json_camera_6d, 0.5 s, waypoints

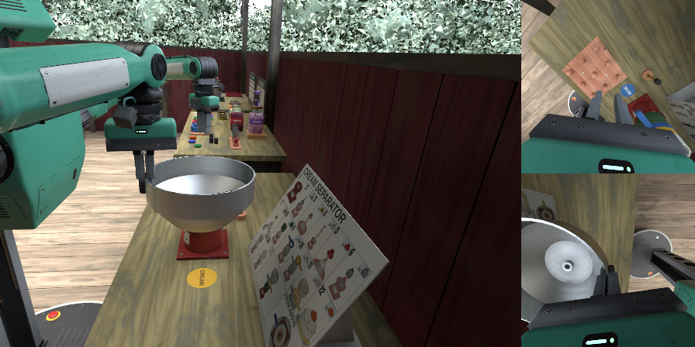R -209 22 563, -6 93 35, -95 6 -30, 2. L -202 -156 1095, -6 93 37, 75 29 -59, 24. Base. Camera 537, 6 -93 -37
{"right": {"position": [-0.209, 0.022, 0.563], "rotation": [0.300, 0.355, -0.885, -0.952, 0.056, -0.301], "gripper": 0.002}, "left": {"position": [-0.202, -0.156, 1.095], "rotation": [0.657, -0.241, 0.714, 0.751, 0.286, -0.595], "gripper": 0.024}, "base": [0.000, 0.000, 0.000]}

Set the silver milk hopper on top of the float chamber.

{"right": {"position": [-0.206, -0.052, 0.646], "rotation": [0.741, 0.279, -0.610, -0.669, 0.236, -0.705], "gripper": 0.000}, "left": {"position": [-0.202, -0.156, 1.095], "rotation": [0.657, -0.241, 0.714, 0.751, 0.286, -0.595], "gripper": 0.024}, "base": [0.000, 0.000, 0.000]}
